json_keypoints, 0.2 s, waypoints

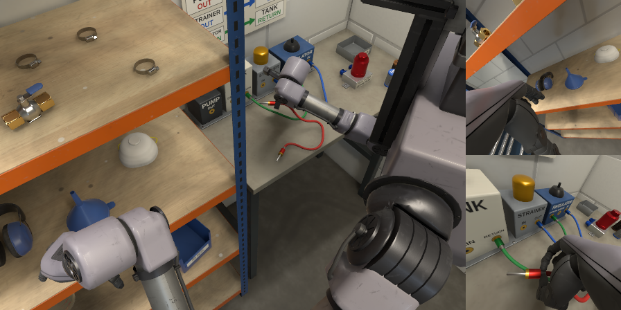R 450 -406 75, 26 25 -93, 0 -97 -26, 0, tips 14 35 108, 21 53 109, 5 44 63, -12 42 56, -28 39 51. L 487 386 347, 0 0 -100, -100 0 0, 96, tips 15 12 123, 26 -105 124, 5 -106 125, -16 -106 122, -40 -102 103. Base. Camera 117 501 996, 31 -55 -78, -89 -46 -4
{"right": {"points": [419.1, -436.2, 187.2, 449.7, -396.1, 77.9, 449.8, -415.4, 72.6], "thumb": [14.3, 35.1, 107.8], "index": [21.4, 52.7, 109.1], "middle": [5.0, 44.4, 62.9], "ring": [-11.7, 41.9, 56.2], "little": [-27.6, 39.5, 51.4]}, "left": {"points": [486.5, 386.2, 466.6, 428.5, 386.3, 346.6, 544.5, 386.3, 346.6], "thumb": [15.0, 12.0, 123.1], "index": [25.9, -105.4, 124.4], "middle": [5.0, -106.2, 125.3], "ring": [-16.1, -106.3, 121.7], "little": [-39.7, -102.0, 103.2]}, "base": [0.0, 0.0, 0.000]}

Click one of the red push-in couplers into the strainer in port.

{"right": {"points": [418.7, -456.2, 186.8, 456.8, -421.0, 78.2, 452.2, -439.5, 72.4], "thumb": [17.3, 49.1, 100.8], "index": [20.4, 38.7, 100.1], "middle": [5.0, 44.4, 62.6], "ring": [-11.6, 42.4, 55.6], "little": [-27.6, 40.5, 50.4]}, "left": {"points": [486.6, 386.2, 466.6, 428.6, 386.3, 346.6, 544.6, 386.3, 346.7]}, "base": [0.2, 0.0, 0.000]}
